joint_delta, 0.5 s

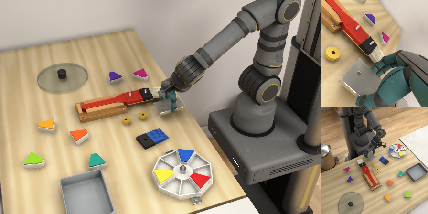R joints -7 -11 4 130 -38 73 115, 339 -57 45, 0 0 -100, 1 -100 0, 50, tips 13 8 104, 18 70 106, 3 70 105. Torso joints 349. Base. Camera 716 878 843, -27 -73 -63, -94 35 0

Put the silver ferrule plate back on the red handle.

R569598414342480461353485t501520498i500487499m500492499 B500500500
